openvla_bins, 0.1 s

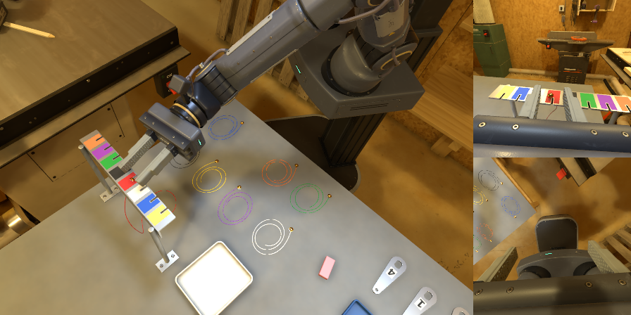R -1 -445 669, -5 53 85, -18 -84 52, 110. L -173 24 550, -61 74 -29, -78 -51 37, 34. Camera 700, 5 -53 -84

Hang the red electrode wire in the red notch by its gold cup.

128 128 128 128 128 128 255 132 121 128 128 128 128 78
